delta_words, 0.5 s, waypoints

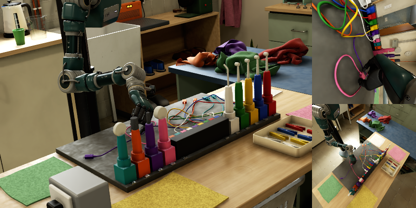R -125 678 1621, -40 82 -42, 68 -4 -73, 13, tips 14 27 125, 15 66 125, 7 44 74, -10 40 66, -22 39 59. Base. Camera 710, -3 34 94, 100 8 0

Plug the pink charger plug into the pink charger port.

R left 1 down 4 tipaway 0 open 1t502500500i500500500m500500500r500500500l500500499 B500500500
